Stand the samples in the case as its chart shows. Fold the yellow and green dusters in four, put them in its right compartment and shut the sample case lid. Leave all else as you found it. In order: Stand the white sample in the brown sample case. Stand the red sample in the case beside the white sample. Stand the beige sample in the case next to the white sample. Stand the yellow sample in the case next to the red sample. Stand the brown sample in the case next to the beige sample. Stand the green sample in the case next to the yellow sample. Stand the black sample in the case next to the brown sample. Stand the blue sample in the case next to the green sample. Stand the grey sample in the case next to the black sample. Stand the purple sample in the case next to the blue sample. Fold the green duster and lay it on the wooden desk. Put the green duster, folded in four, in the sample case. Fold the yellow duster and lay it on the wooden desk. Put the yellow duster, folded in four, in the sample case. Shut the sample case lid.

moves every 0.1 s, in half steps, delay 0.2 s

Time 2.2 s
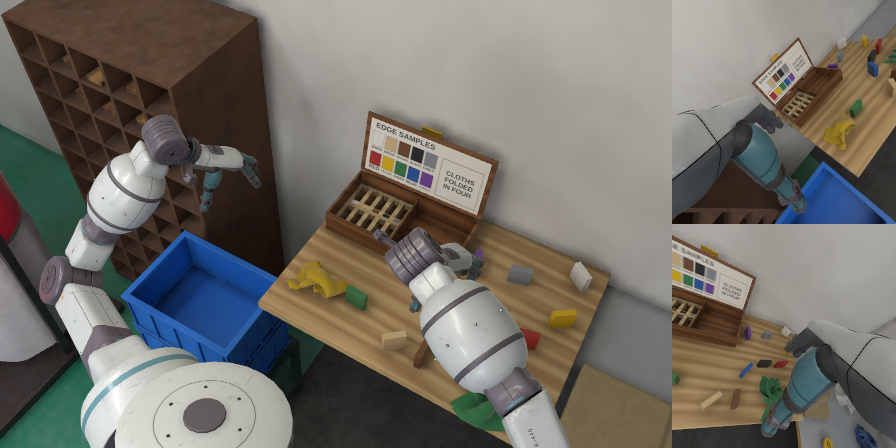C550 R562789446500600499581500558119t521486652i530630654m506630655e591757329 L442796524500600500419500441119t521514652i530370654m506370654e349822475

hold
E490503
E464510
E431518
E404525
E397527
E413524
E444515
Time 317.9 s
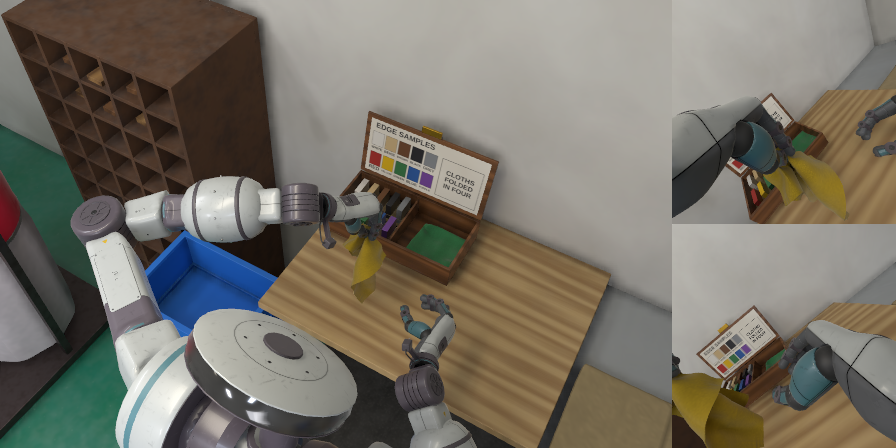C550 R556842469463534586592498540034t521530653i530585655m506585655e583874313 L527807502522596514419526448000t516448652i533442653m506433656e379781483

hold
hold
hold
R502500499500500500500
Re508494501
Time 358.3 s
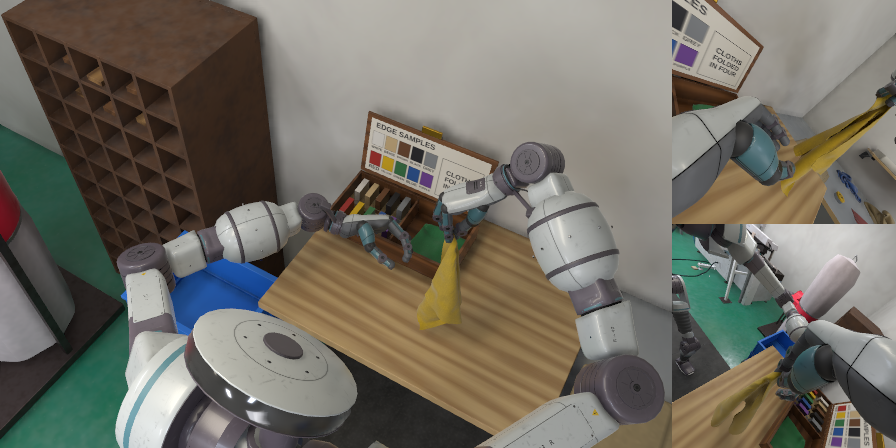C550 R571781477491600501401491513000t520553653i532564655m506562654e629768378 L545833501552526419416500446030t521467653i530417655m506416655e394818480

hold
hold
hold
hold
hold
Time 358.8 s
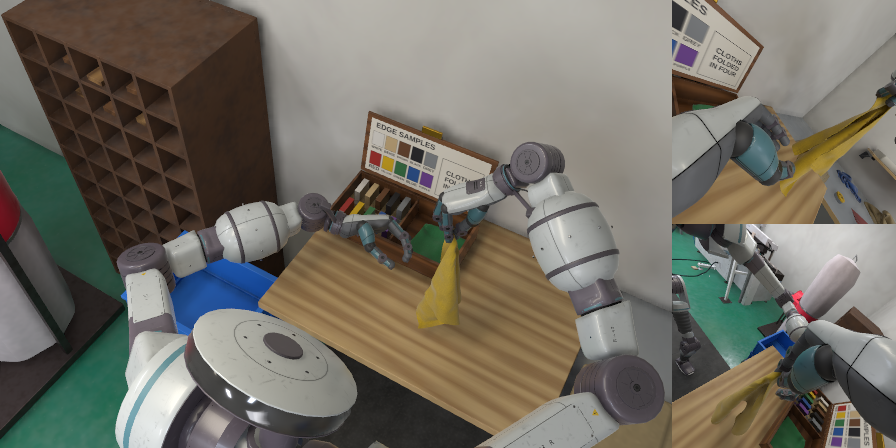C550 R571781477491600501401491513000t520553653i532564655m506562654e629768378 L545833501552526419416500446030t521467653i530417655m506416655e394818480

hold
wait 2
L502502496t500498500i500502500m500503500
L502506490500502500500t500495499i500504499m500502499
L503508485499504498500t500499500i500502500m500501500
L505510481499506498500t500496499i500503499m500502499e506504500
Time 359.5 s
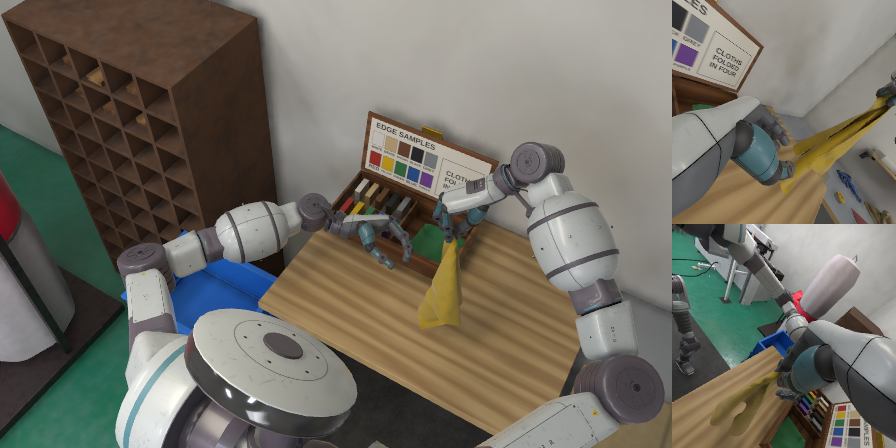C550 R571781477491600501401491513000t520553653i532564655m506562654e629768378 L545833501552526419416500446028t521466653i530418655m506418655e394818480

L505514475499508498500t501491498i500506499m500503499
L507516474497508500500t500499500i500501500m500501500
L507516471497508500500t500503501i500497501
L508514472499508498500
L507514471499508498500
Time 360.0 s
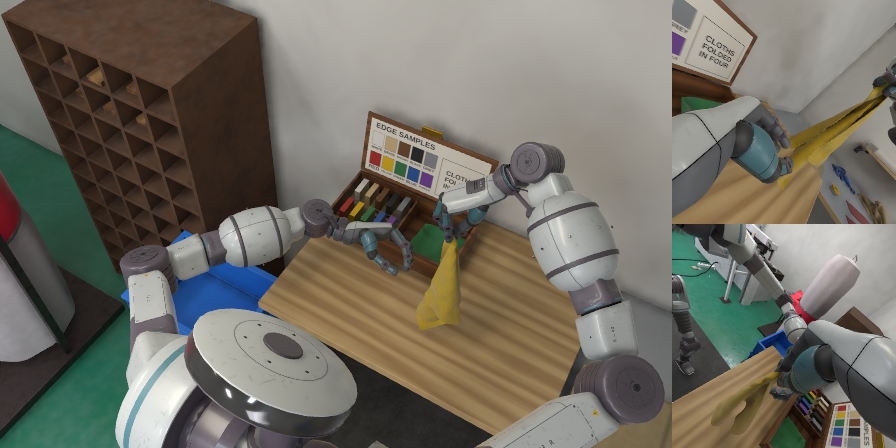C550 R571781477491600501401491513000t520553653i532564655m506562654e629768378 L546836495547524415413500451018t522460652i530423654m506420654e396821479

L505516472497508500500
L505516472497508500500
L508516472499508498500
L510514471499508498500
L510512471499508498500
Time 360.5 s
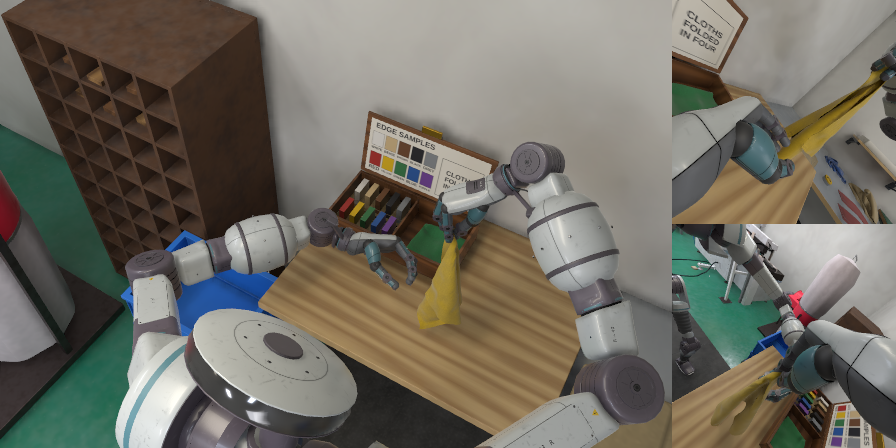C550 R571781477491600501401491513000t520553653i532564655m506562654e629768378 L548840488542522412410500457025t521464653i530419655m506420654e398824478

L508512469e507506499
L508510469499502498500e503504497
L510508471
L511508470
L511510470
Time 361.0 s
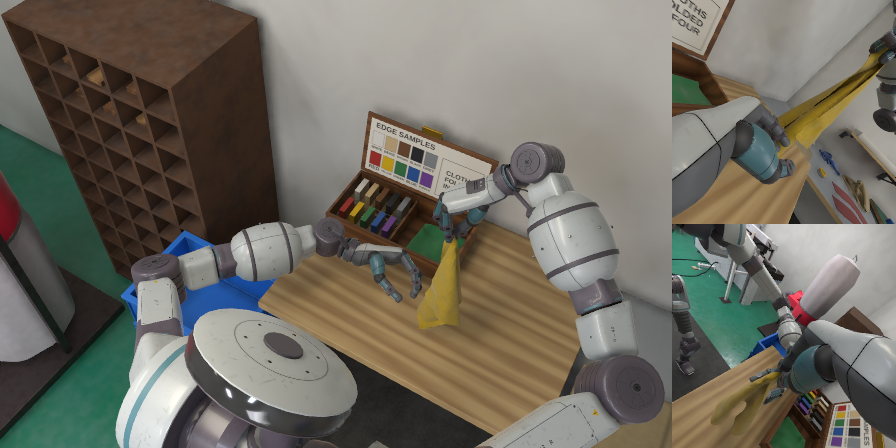C550 R571781477491600501401491513000t520553653i532564655m506562654e629768377 L550843480538521410408501461025t521464653i530419655m506420654e400826477

L514508470
L517506473
L519506479
L522504489
L528502502
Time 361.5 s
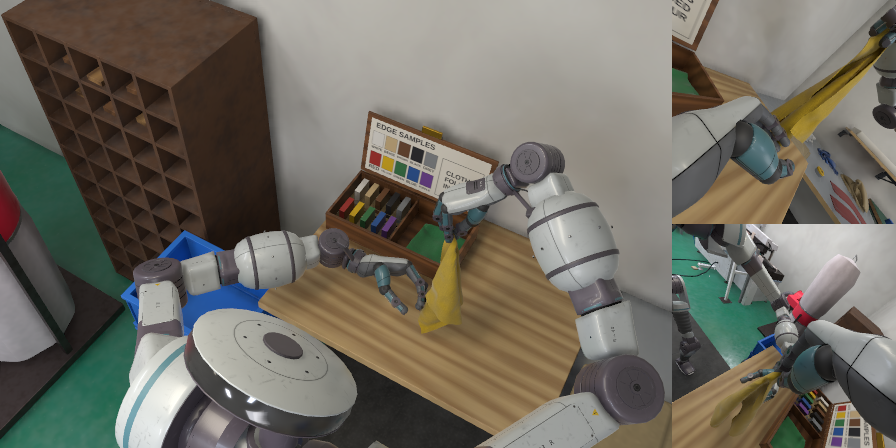C550 R571781477491600501401491513000t520553653i532564655m506562654e629768377 L553845474538521410408501461025t521464653i530419655m506420654e401828477

L530500511
L532502513e533498511
L527500511
L525498511
L518500509
